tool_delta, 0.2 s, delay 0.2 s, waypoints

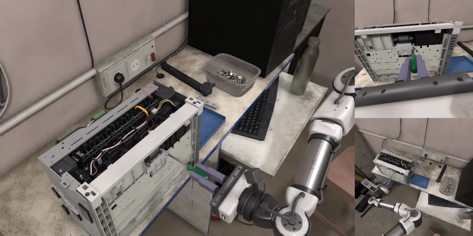R 42 572 403, -77 9 64, 62 -16 77, 15. Camera 1521, -1 70 71, 100 1 0

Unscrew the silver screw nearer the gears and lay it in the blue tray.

R499506495497499507485
